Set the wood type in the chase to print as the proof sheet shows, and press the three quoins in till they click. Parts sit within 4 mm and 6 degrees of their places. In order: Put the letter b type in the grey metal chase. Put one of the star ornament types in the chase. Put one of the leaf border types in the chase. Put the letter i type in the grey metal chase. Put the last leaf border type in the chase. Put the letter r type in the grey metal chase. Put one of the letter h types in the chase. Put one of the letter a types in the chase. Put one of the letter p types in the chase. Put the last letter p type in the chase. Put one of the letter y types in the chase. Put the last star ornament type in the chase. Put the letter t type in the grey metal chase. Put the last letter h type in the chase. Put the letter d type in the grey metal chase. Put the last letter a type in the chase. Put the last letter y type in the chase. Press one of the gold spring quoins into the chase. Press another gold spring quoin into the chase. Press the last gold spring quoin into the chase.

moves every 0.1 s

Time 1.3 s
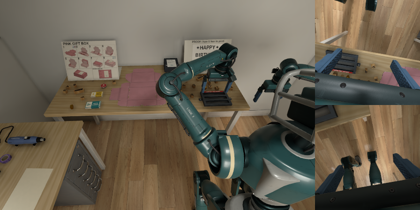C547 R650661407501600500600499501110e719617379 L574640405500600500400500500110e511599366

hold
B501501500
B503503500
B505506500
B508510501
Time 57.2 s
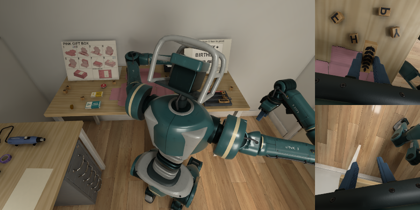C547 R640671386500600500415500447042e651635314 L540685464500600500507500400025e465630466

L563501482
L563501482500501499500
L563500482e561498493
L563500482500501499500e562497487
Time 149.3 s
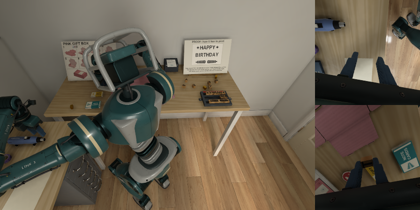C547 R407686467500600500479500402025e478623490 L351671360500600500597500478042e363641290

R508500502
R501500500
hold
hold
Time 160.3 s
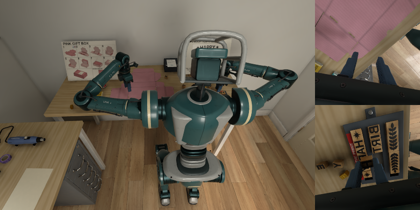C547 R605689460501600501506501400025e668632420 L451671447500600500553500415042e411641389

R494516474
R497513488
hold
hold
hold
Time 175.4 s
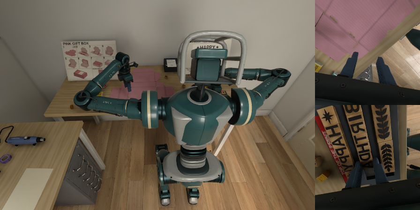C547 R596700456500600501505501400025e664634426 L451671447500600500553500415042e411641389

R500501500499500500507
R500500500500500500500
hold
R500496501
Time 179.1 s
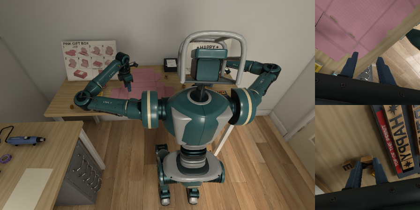C547 R601695486500600500484500401025e656633436 L451671447500600500553500415042e411641389

R493473479500496500500
R488483463500493500500
R484494451500490500500
R482500446500489500500
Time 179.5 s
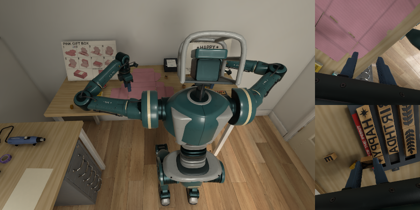C547 R595689470500600501495501400025e659630432 L451671447500600500553500415042e411641389

R483502448499490500500e505497494
R487508461499493500500e502499498
R492513476499495500500e500502501
R496510489
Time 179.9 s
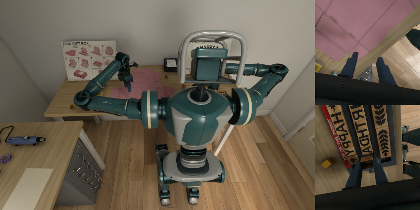C547 R590693456500600500505500400025e660630430 L451671447500600500553500415042e411641389

R499504496
hold
R500500500
hold
R500503501
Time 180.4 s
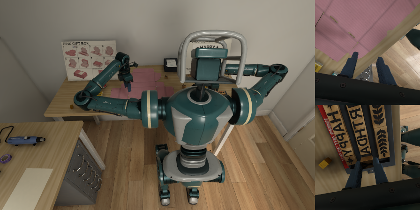C547 R590693455500600500505500400025e660630430 L451671447500600500553500415042e411641389

R500506501
R500509500
R500511500
R501512500
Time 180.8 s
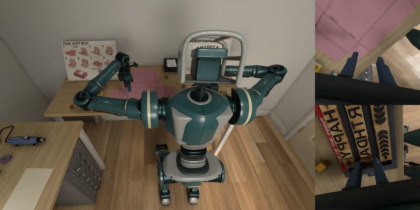C547 R590697455500600500505500400025e660631431 L451671447500600500553500415042e411641389

R501510500
R502507500
R503504500
hold
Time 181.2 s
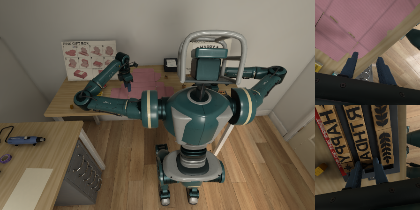C547 R591700455500600500505500400025e661633431 L451671447500600500553500415042e411641389

R501501500
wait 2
R500500500500500500510
R500500500500500500507
hold
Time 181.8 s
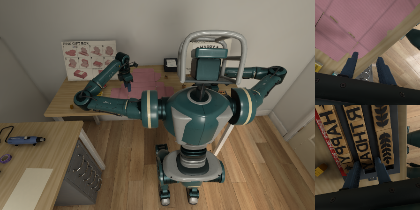C547 R591700455500600500505500400032e661633430 L451671447500600500553500415042e411641389

hold
R500499500
R500494500
R500487503500499500500
R499483516500494500500
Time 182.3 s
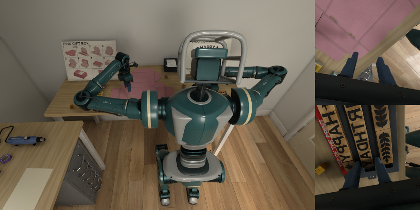C547 R591697456500600500505500400032e661632430 L451671447500600500553500415042e411641389

R497483533500487500510
R496489550500480500500e482494517
R495496559500476500500e476497522
R496503552500478500500e478501520
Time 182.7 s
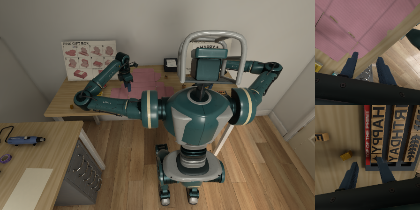C547 R590693475500600499531500405042e654630437 L451671447500600500553500415042e411641389

R497507538501484500500
R499505520501492500500
R500502507501497500500
hold
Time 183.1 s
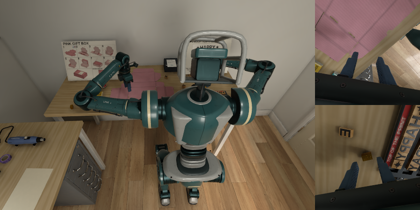C547 R590694485500600500545500411042e650631441 L451671447500600500553500415042e411641389

hold
R500507500500500500497
R500514501500499500493
R500516501
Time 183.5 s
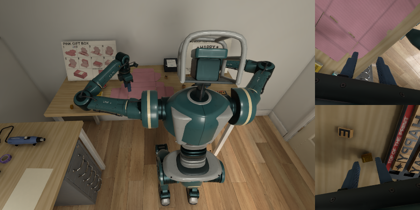C547 R590697485500600500546500411035e650633441 L451671447500600500553500415042e411641389

R500513500
R500508500
hold
hold
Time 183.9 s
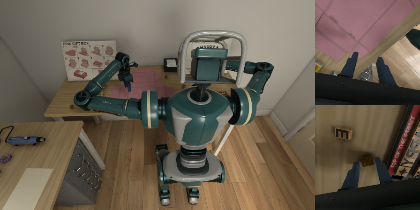C547 R590701485500600500546500411035e650634441 L451671447500600500553500415042e411641389

hold
R500501499500500500484
hold
R500501500
hold
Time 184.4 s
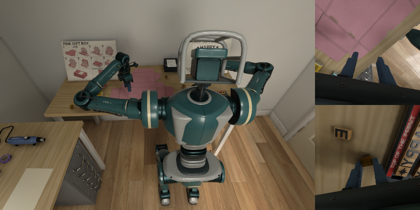C547 R590701485500600500546500411024e650634441 L451671447500600500553500415042e411641389

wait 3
R500499500
R500489500
R500479499500501500500
R498473491500506500500
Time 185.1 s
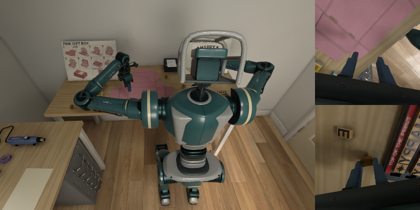C547 R590697485500600500545500411024e650633441 L451671447500600500553500415042e411641389

R495475480500513500500
R491484465500521500500
R489495457500526500500e507491492
R490505463500523500500
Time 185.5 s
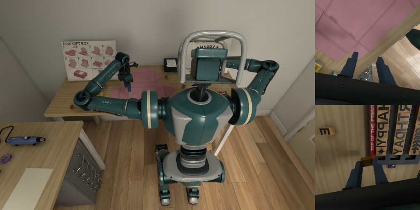C547 R587690474500600501525501403024e653629438 L451671447500600500553500415042e411641389

R493510475499516500500
R497508488499508500500
hold
hold
